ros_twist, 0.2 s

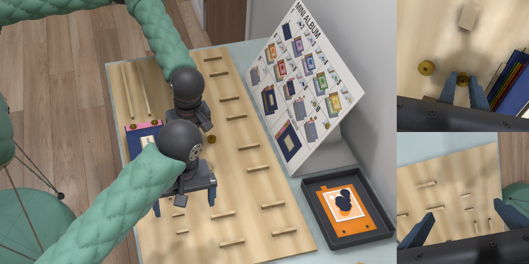R 503 -620 132, 0 0 -100, -99 17 0, 110. L 619 -353 22, -1 1 -100, -100 3 1, 23. Camera 290 -1255 1065, 25 64 -72, 92 -39 -2

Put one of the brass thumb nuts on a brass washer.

right_twist: {linear: {x: 0.000, y: 0.000, z: 0.000}, angular: {x: 0.00, y: 0.00, z: 0.00}}
right_gripper: {position: 0.110}
left_twist: {linear: {x: 0.005, y: 0.000, z: 0.020}, angular: {x: 0.00, y: 0.00, z: 0.00}}
left_gripper: {position: 0.000}
